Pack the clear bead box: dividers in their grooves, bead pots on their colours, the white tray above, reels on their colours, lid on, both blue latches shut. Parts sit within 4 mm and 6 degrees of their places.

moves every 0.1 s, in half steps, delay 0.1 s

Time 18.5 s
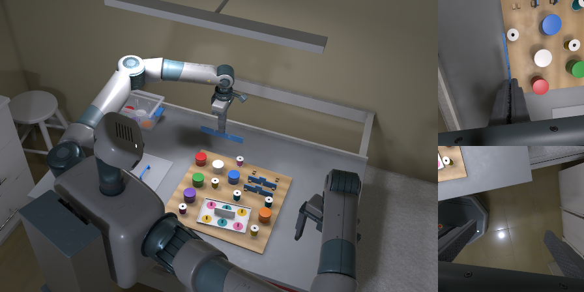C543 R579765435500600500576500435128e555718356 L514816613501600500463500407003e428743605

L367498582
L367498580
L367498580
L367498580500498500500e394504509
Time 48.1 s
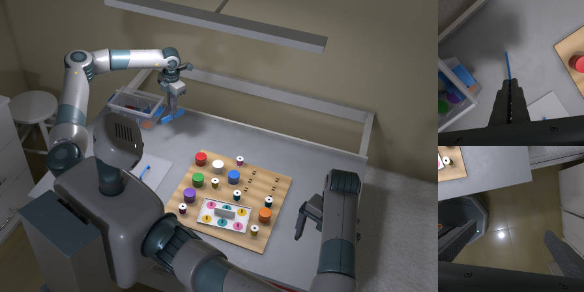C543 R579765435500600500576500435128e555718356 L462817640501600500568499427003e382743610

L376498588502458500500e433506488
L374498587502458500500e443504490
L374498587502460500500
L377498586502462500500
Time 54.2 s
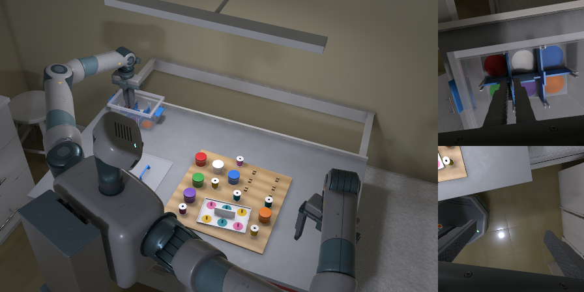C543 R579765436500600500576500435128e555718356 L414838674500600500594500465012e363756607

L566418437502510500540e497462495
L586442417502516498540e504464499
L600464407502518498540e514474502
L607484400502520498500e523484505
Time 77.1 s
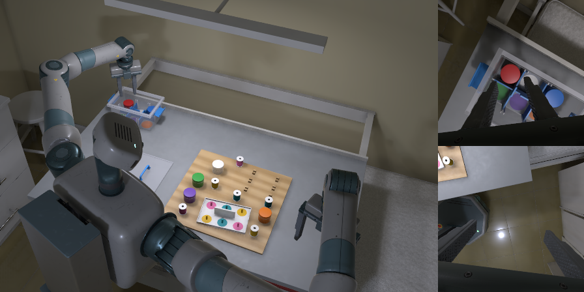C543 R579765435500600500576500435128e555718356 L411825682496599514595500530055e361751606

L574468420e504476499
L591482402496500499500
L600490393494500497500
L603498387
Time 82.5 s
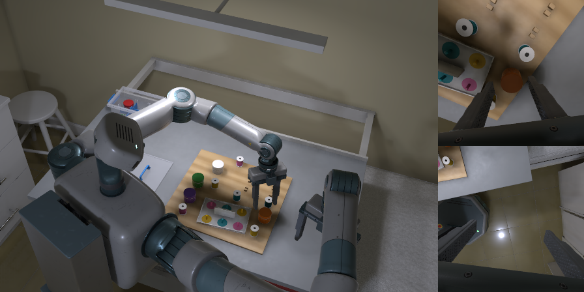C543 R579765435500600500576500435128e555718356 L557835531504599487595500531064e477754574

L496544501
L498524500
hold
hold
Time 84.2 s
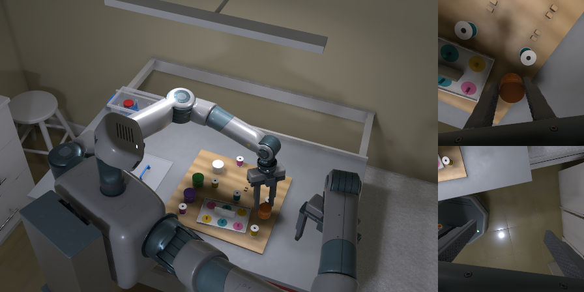C543 R579766435500600500576500435128e555718356 L555835532505599487595499531046e475754576

L415420587
L403438597
L398456605
L396468606
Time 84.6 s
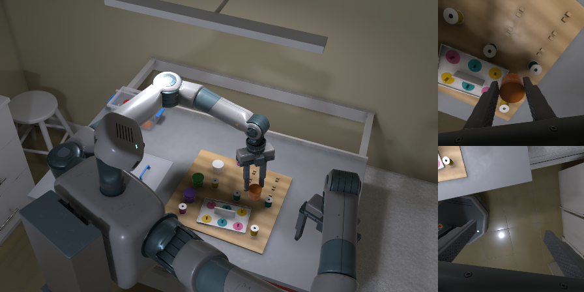C543 R579765435500600500576500435128e555718356 L544822544505599487595499531046e463745587

L394476608
L394484608500500502500
L394490608
L394494608
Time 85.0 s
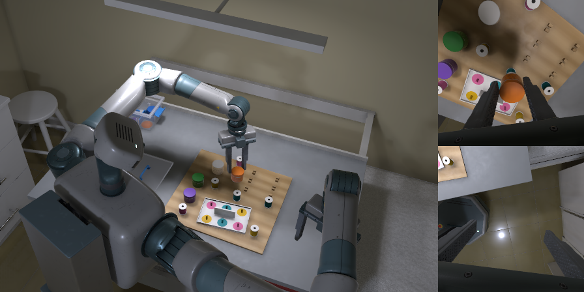C543 R579765435500600500576500435128e555718356 L528817561505599487595499531046e444743599

L391496610e387500545
L391496610
L391498610
L391498610
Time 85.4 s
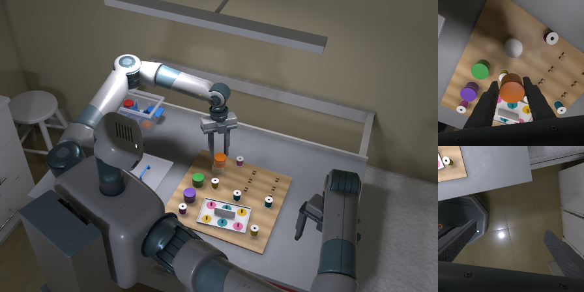C543 R579765435500600500576500435128e555718356 L512817578505599487595500531046e425743606

L393498610
L393498610
L393498610
L393500610
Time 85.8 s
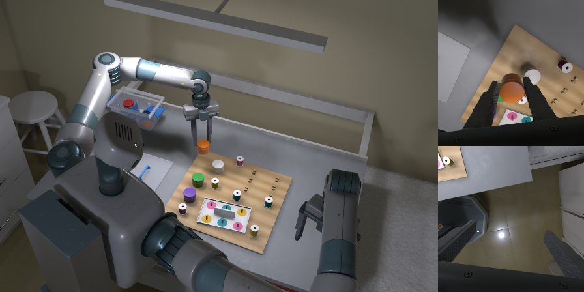C543 R579765435500600500576500435128e555718356 L495817596505599487595500531046e407745610

L391500610e407506503
L391500610
L391498610
L394496608
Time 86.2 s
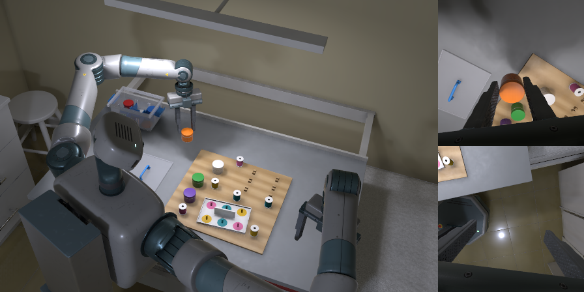C543 R579765435500600500576500435128e555718356 L478817613505599487595500531046e391746611

L394498608
L393498610
L393498610
L393498610
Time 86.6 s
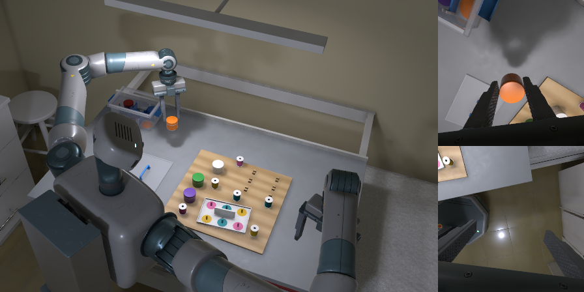C543 R579765435500600500576500435128e555718356 L462817631505599486595500530046e379748610

L394498608e463504493
L394498606e473500494
L403498599
L415498587
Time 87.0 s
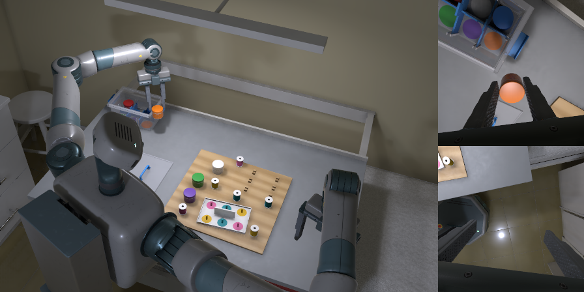C543 R579765435500600500576500435128e555718356 L445817648505599486595500531046e372749609

L434498565
L453498546
L472498524
hold
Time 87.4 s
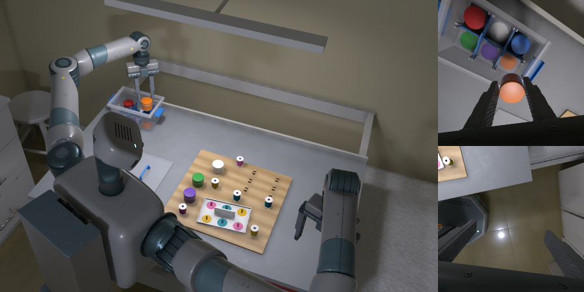C543 R579765436500600500576500435128e555718356 L434817660505599486595500531046e370750609

L495498503
hold
hold
hold
hold
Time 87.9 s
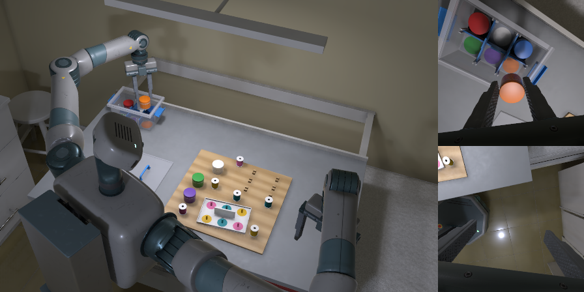C543 R579765435500600500576500435128e555718356 L432817662504599487595500531046e370750609

hold
hold
L501498496
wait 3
L498510498
L498526498
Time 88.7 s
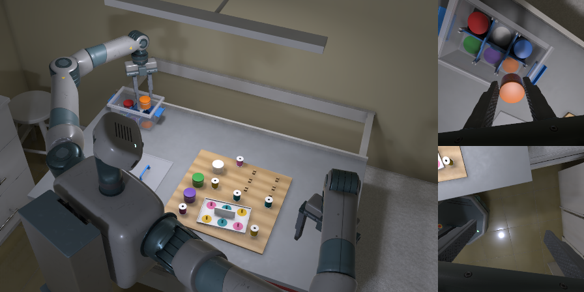C543 R579765435500600500576500435128e555718356 L432817661504599487595500531046e370750609

L496550497
L496570497
L498584498
L498586498
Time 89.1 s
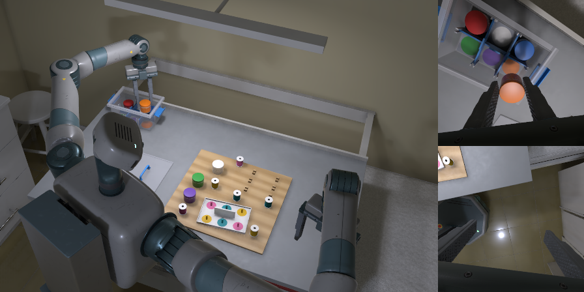C543 R579765435500600500576500435128e555718356 L432823661504599487595500531046e370753609

L500578498
L498566498
L498554498
L498544500
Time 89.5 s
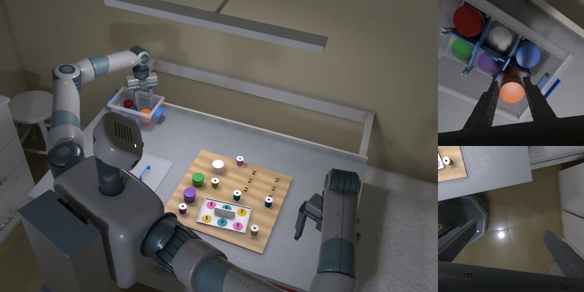C543 R579765436500600500576500435128e555718356 L432836661504599487595500531046e371758609

L498536500
L500526500
L498516498
hold
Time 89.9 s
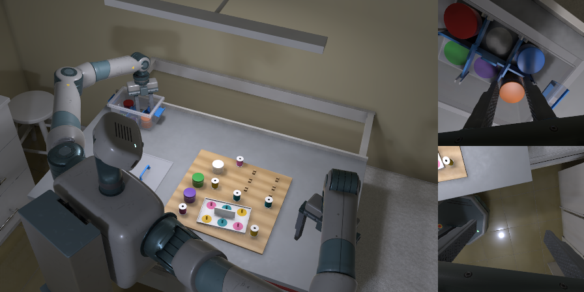C543 R579765435500600500576500435128e555718356 L432843661504599487595500531046e371761609

hold
hold
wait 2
L498502500500500500510
L498502500500500500503
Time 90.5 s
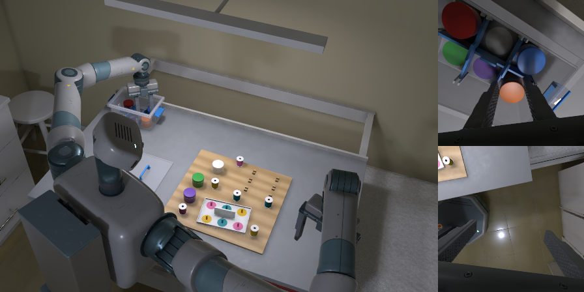C543 R579765435500600500576500435128e555718356 L432844661504599487595500531046e371761610

L498494500
L498480500
L498450498
L498416498e498462500
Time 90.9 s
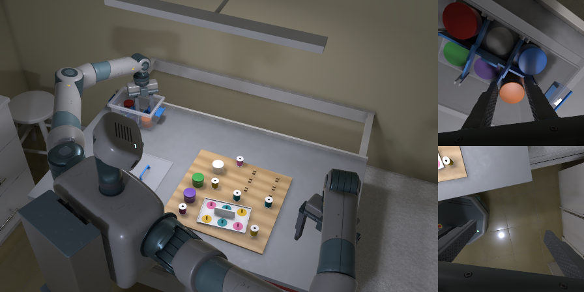C543 R579765436500600500576500435128e555718356 L432843661504599487595500531049e371761610

L498394498e496450497
L500388498
L508402487500502500515
L521426469
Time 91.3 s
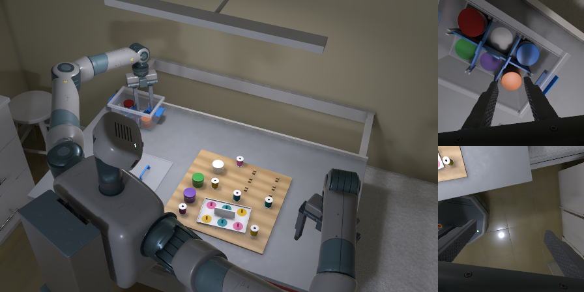C543 R579765435500600500576500435128e555718356 L432829661505599487595500531049e370755609

L539452441500508500500
L557472413500516500500
L572486393500526500500
L579498384498530500500
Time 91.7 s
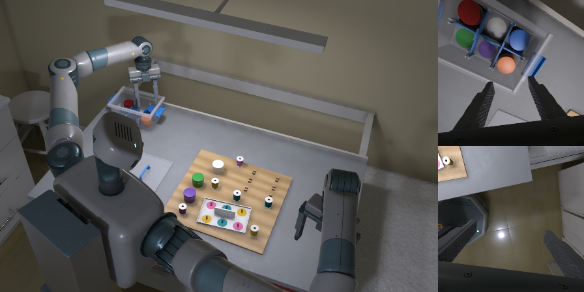C543 R579765436500600500576500435128e555718356 L437820654504599487596500527064e369751609

L582506378498534500500
L582512378498534500500e537496507
L582514378498534500500
L582514378498534500500
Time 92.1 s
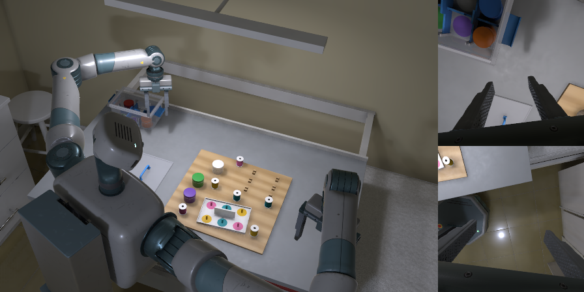C543 R579765435500600500576500435128e555718356 L450821636501599487599500510064e372750609

L582516376498536500500
L582518378498536500500
L582518378498534500500
L582518380500534498500e586500506
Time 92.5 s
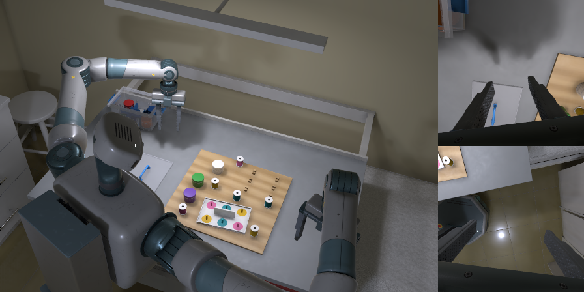C543 R579765435500600500576500435128e555718356 L464823617498599486600500491064e381750611

L582518380500534498500e594498503
L582518380500536498500
L582518378498536500500
L580518378498534500500
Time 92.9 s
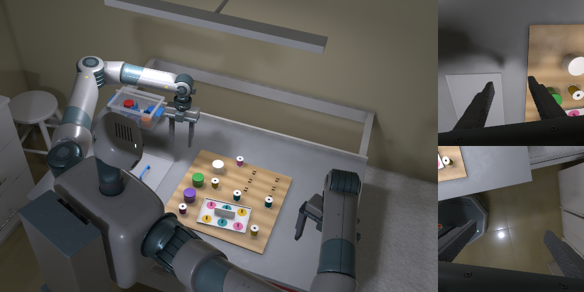C543 R579765435500600500576500435128e555718356 L477826599496599487596500472064e395750612

L577518386498530500500
L569516397498524498500
L556512415498516498500
L539508439
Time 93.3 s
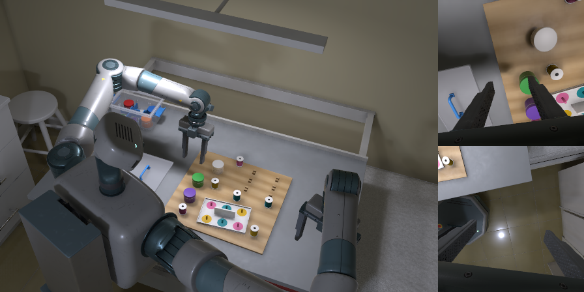C543 R579766435500600500576500435128e555718356 L490829581493599488590500456064e413751610

L524504461
hold
hold
L498500498500500500500
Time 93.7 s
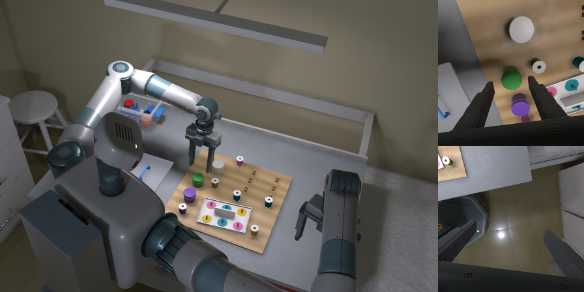C543 R579765435500600500576500435128e555718356 L496831573494599488588500453064e420752609

hold
hold
L498498500
hold
L496498501
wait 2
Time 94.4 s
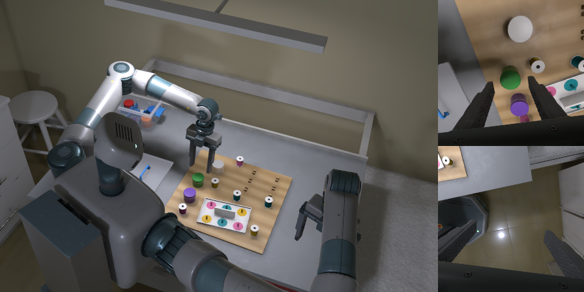C543 R579765435500600500576500435128e555718356 L496831572493599488588500453064e420752609

hold
hold
L498512500
L498528502
L496550501e508526499
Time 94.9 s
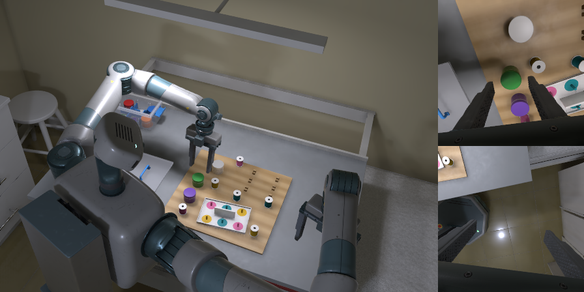C543 R579765435500600500576500435128e555718356 L496831572493599488588500453064e420753609

L496560501e508532499
L496556499e506526499
L498544500e506520499
Le506516499
